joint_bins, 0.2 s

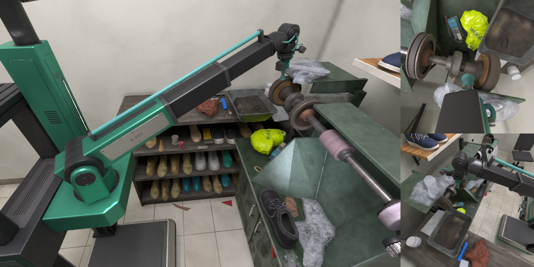R joints -22 110 221 190 -3 -101 168, 860 310 459, 17 1 -99, -53 84 -8, 40. Torso joints 601. Camera 397 -485 823, 8 77 -63, 99 -10 0

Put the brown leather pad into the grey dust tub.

133 129 112 112 133 143 102 255 128
